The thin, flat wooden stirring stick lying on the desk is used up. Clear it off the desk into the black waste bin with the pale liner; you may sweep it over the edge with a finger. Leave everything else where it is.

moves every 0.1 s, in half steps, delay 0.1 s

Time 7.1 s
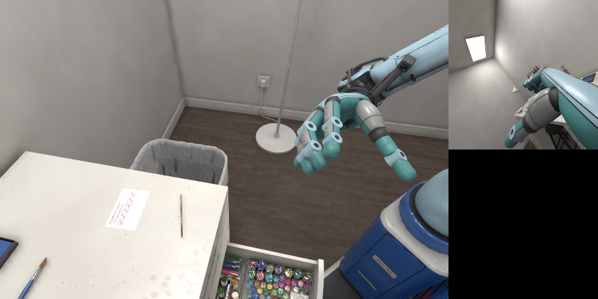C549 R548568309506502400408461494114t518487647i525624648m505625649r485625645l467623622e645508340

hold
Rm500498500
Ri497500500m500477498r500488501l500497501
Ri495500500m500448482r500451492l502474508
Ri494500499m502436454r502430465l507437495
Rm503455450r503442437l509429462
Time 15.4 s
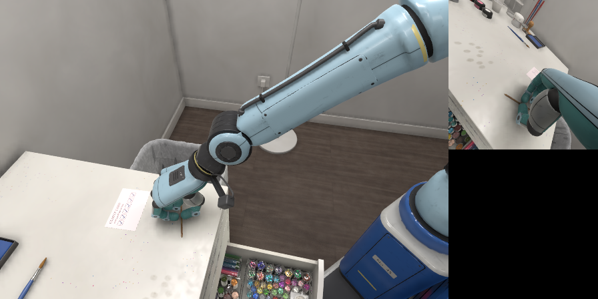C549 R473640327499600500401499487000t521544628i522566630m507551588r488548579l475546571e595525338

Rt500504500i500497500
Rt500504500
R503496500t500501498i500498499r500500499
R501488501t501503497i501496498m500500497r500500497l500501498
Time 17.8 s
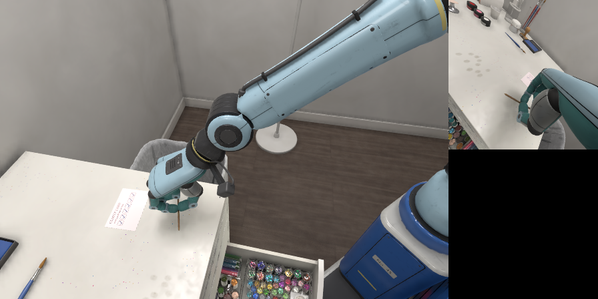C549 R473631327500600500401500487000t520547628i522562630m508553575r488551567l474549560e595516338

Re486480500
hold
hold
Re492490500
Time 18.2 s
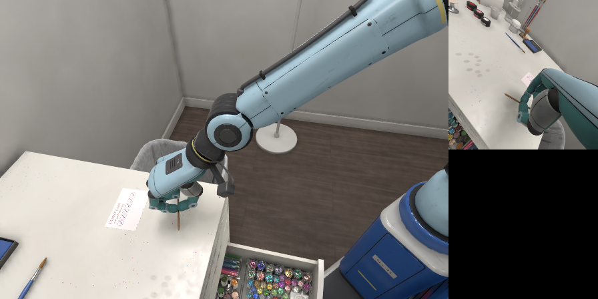C549 R473631327500600500401500487000t520547628i522562630m508553575r488551567l474549560e593513338

hold
hold
hold
hold
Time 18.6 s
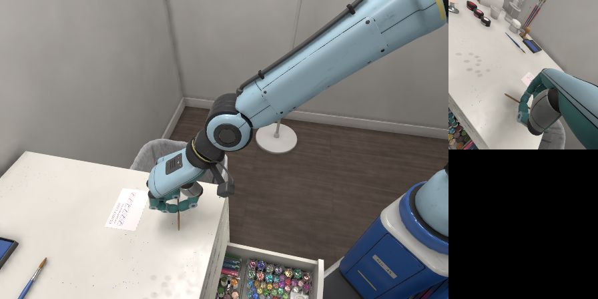C549 R473630327500600500401500487000t520547628i522562630m508553575r488551567l474549560e592512338

R498492513503502506500
R495482527505504514500
R493474548509506524500
R489472563511506531500
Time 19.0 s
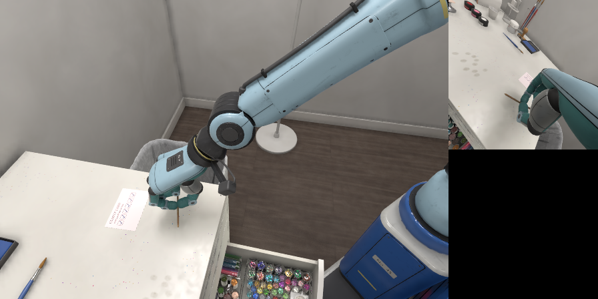C549 R472629329496600502401496488000t520547628i522562630m508553575r488551567l474549560e593511338

R490478565512508530500
R491486554509506524500
R495494538505504517500
R495496530504502513500
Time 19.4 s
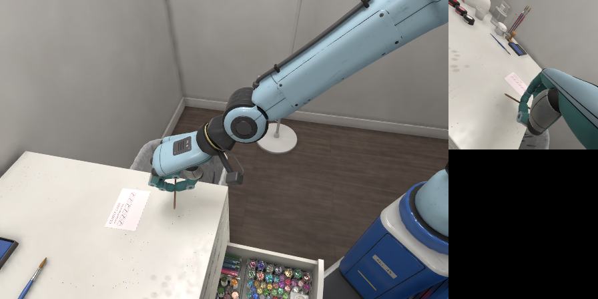C549 R470626338482598508402482491000t520547628i522562630m508553575r488551567l474549560e597509340

R497498525503500511500
R497498525501500510500
R497496525501500510500
R497498525503502509500i501494495
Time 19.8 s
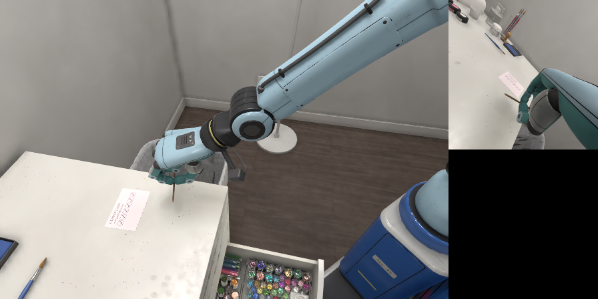C549 R469625342476597509403476492000t520547628i522562630m508553575r488551567l474549560e598509341

R495498524504502510500
R495498524504502510500
R491500545504502518500
R484506576505502528500
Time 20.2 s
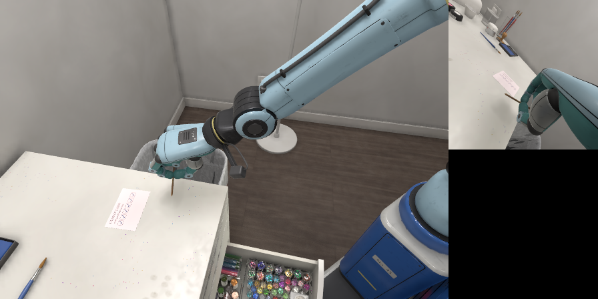C549 R468625346471595511405471492000t521547628i522562629m508553575r488551567l474549560e598510342

R478516607505502537500e461514543
R475528624503500541500
R475544633501496544500
R475560635496492545500
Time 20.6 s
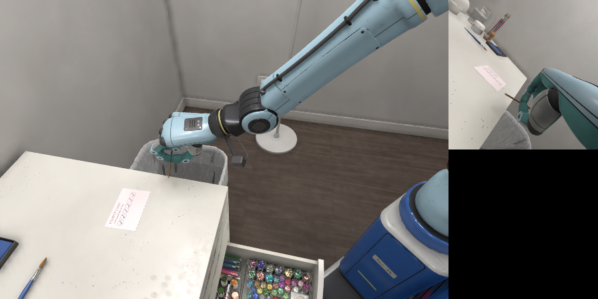C549 R464627361454588514411455492000t521547628i522562629m508553575r488551567l474549560e594511347

R476574628491488542500
R477588620488484539500
R480604609485482534500
R483616597484484527500
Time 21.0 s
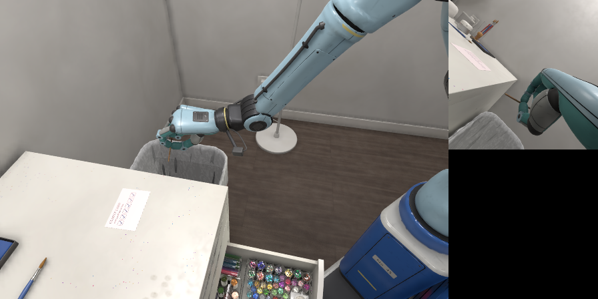C549 R459637381436576507424436489000t521547628i522562629m508553575r488551567l474549560e580521362

R486628583486490514500
R486636569487496504500
R488638554490502496500
R489630538493504493500
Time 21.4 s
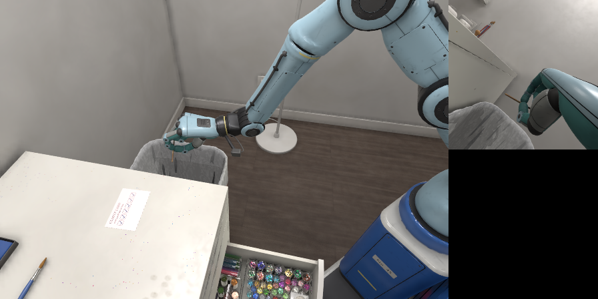C549 R456656393430571497429430490000t521547628i522562629m508553575r488551567l474549560e565539378

R494610525494504491500
R497586514497502491500
R497554508t500504499i502493496
R500530503
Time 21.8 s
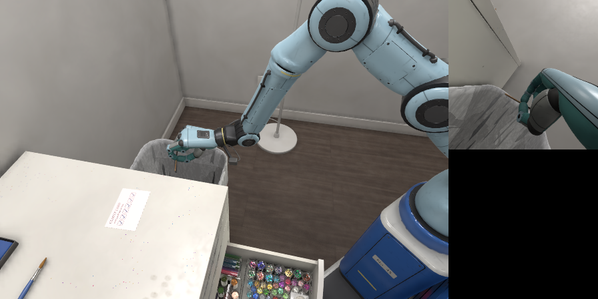C549 R455673397433574496426433493000t521547628i522562629m508553575r488551567l474549560e557552385

hold
hold
R500500500
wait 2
Rt500502499i500497498
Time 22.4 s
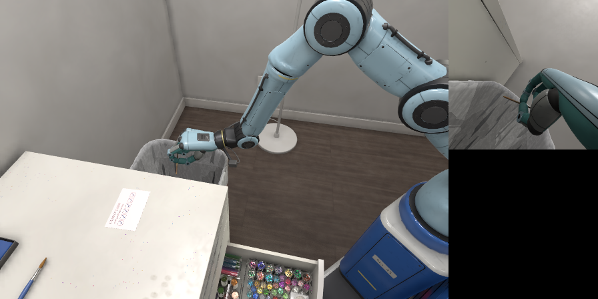C549 R455676398434575496426434493000t520547628i524561630m508553575r488551567l474549560e555554386

Rt500499500i500501500
hold
Rt500499500i500501500
Rt500497500i499505500m500499504r500499502l501498502
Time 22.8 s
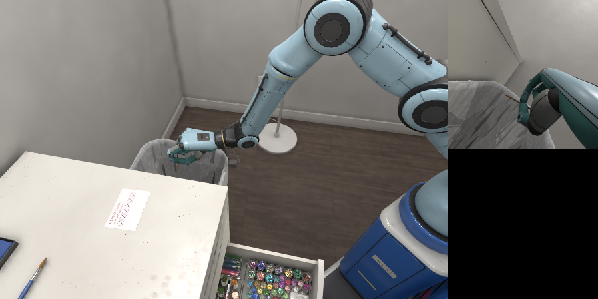C549 R455676398434575496426434493000t520546628i524562630m508553575r488551567l474549560e555554386

Rt500494500i498508500m500499507r500499505l500499504
Rt500494500i498508500m500500507r500499504l501498507
Rt500497500m500500507r500498507
Ri499502500m500499506l500500503
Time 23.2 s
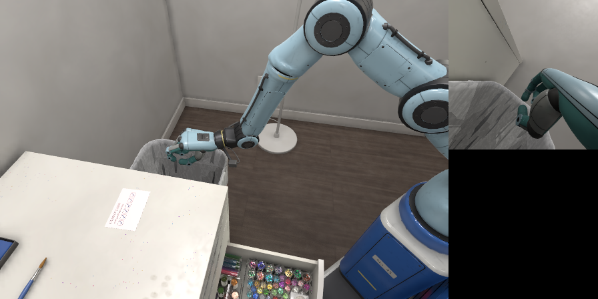C549 R455676398434575496426434493004t520540628i522570630m508553582r488550571l474547566e555554386

Rt501501500i499500500m500499505r500499506l500500502
R500488500t500498500i499503500r500500503l500500502
R501468501t500494500i499506500r500500502
R506440503t500491501i499509500r500500501l501500502
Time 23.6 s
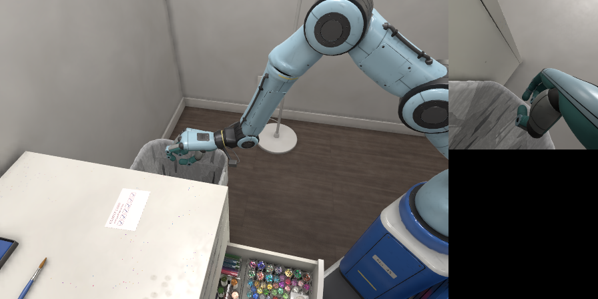C549 R455676398434575496426434493004t521540628i521572630m508551588r488548578l474547569e556554386

R511418506t500489501i499510500
R518404507t499489501i499511500
R527396510t498489504i498511504
R537396515t497489509i498510509
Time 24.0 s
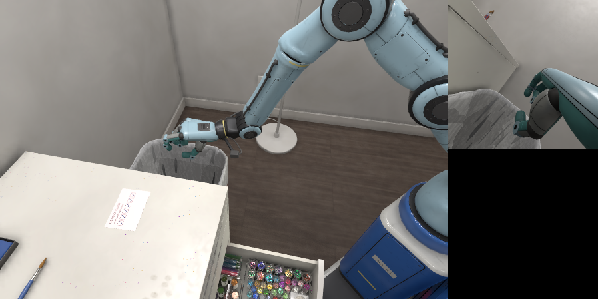C549 R457663398434575496426434493025t520526629i520586630m508552588r488548579l475547570e561546384

R545400518t496491513i498509513
R553406521t499495509i500505509
R560412522t500497505i500502505
R558426522t500500501
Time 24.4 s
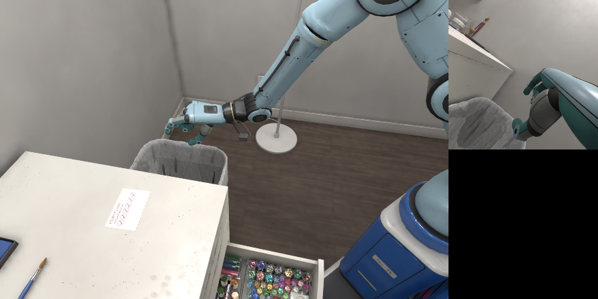C549 R464648401433575496426433493041t517515642i518597643m508552588r488548579l475547570e572534382

R551442521
R535462513t501499500
hold
hold
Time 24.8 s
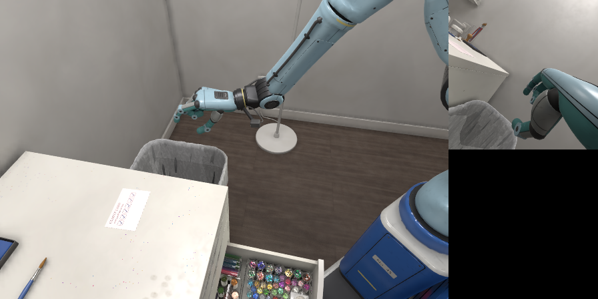C549 R471639404434575496426433493041t517515643i518597644m508552588r488548579l475547570e582526380

hold
hold
hold
hold
